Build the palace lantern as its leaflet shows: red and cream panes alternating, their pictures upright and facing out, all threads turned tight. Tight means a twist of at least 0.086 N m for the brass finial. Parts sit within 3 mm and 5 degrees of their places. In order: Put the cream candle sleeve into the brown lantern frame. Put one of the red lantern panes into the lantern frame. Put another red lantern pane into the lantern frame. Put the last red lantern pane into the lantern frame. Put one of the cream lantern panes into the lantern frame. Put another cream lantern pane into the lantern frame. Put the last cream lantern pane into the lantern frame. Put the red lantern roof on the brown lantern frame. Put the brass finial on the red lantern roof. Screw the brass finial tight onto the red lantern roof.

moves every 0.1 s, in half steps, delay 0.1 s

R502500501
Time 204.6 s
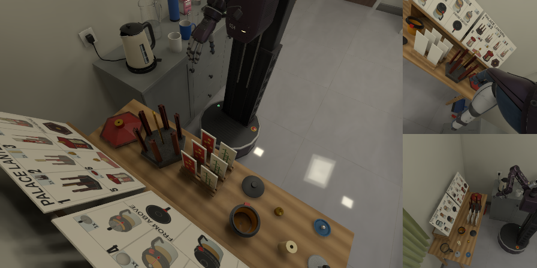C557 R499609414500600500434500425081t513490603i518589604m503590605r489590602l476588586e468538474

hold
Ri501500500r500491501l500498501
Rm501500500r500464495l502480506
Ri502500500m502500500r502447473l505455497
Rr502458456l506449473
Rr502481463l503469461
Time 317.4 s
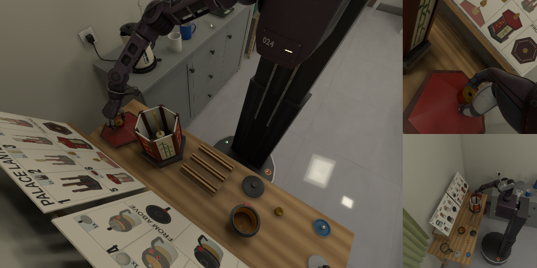C557 R408668377497600494459493409036t513515604i520563605m506564605r492534555l482533550e460585430

Ri500495500m500496500
Rt500499500i500499500m500496501
Rm500496501
Rt500506499i500496499m500499499
Rt501516497i499491498m499495497r500500498l500500498
Rt501519496i499490498m499493497
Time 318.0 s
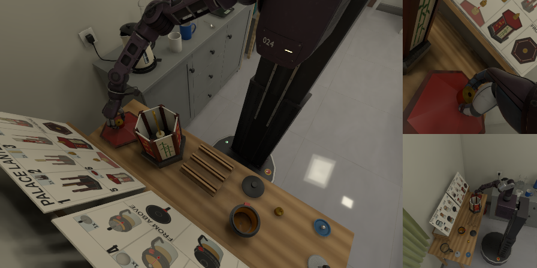C557 R408668377497600494459493409031t513517604i520560605m505560605r492534555l482533550e460585430

Rr500500497l501500498
R502486499t502518496i499489498m500492498l501500498
R502466499t502519495i499489497r500500498
R501436498r500500498l500500498
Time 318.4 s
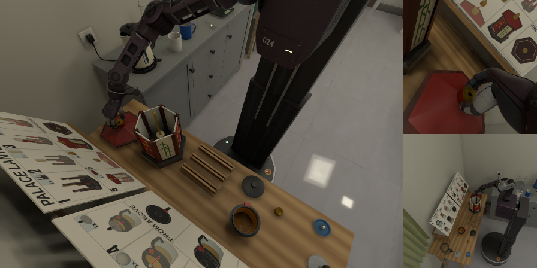C557 R408667377497600494459493409029t512518604i520559606m505559605r492534552l483533547e459583432

R502406499t502521494i498488497m500492497r500500498l500500498
R502386501t502523493i498487497m500491497r500500498
R504380501t503525492i498486496m500490496r500500498l500500498
R506378500r500500498
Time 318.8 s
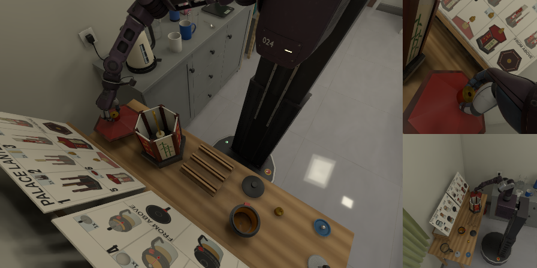C557 R407649377497600494459493409028t512519604i520559606m505559605r492534550l482533545e457567440

R509378497500498500500r500501498l500501498
R517380491500492500500e509448538
R530384484500484500500e508458529
R546392472501474498500
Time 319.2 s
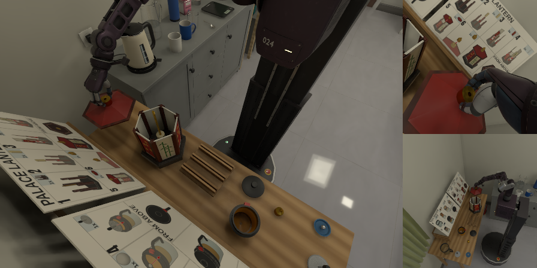C557 R409626376497600494461493408028t512519604i520559605m505558605r492535548l482534543e458556448

R563402464501464498500m500490497r499501499l500501500
R576418456500454500500
R586430449500448500500
R592442444501444498500
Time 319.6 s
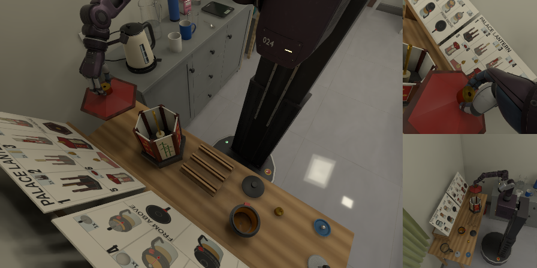C557 R422608369498600493486493401028t512519604i520559605m505559605r491535547l482535543e459553449

R594446443501442498500
R597450441498440499500
R599454442498440499500
R596470443501442498500e478492449
